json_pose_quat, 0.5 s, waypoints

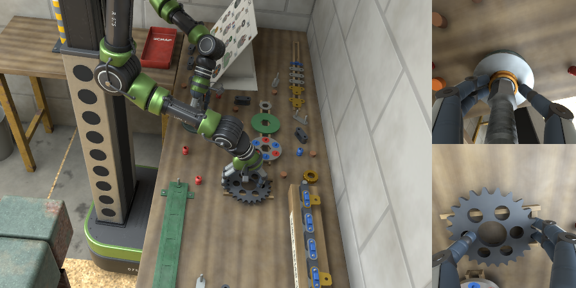R 410 -263 841, 0 0 -100, -100 -7 0, 90, tips 0 -53 145, 12 53 147, -12 54 147. L 224 10 881, -1 1 -100, -29 -96 0, 48, tips 0 33 145, 12 -32 146, -12 -32 146. Base. Camera 341 -1113 1894, -2 69 -72, 99 12 8
{"right": {"position": [0.410, -0.263, 0.841], "rotation": [0.002, 0.732, -0.681, -0.001], "gripper": 0.090, "thumb": [0.000, -0.053, 0.145], "index": [0.012, 0.053, 0.147], "middle": [-0.012, 0.054, 0.147]}, "left": {"position": [0.224, 0.010, 0.881], "rotation": [0.003, -0.989, 0.148, 0.004], "gripper": 0.048, "thumb": [0.000, 0.033, 0.145], "index": [0.012, -0.032, 0.146], "middle": [-0.012, -0.032, 0.146]}, "base": [0.000, 0.000, 0.000]}

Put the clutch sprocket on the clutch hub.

{"right": {"rotation": [0.001, 0.733, -0.681, -0.001], "gripper": 0.075, "thumb": [0.000, -0.023, 0.142], "index": [0.012, 0.028, 0.146], "middle": [-0.012, 0.028, 0.146]}, "left": {"position": [0.254, 0.006, 0.907], "rotation": [0.003, -0.968, 0.252, 0.004], "gripper": 0.051, "thumb": [0.000, 0.034, 0.145], "middle": [-0.012, -0.034, 0.146]}}
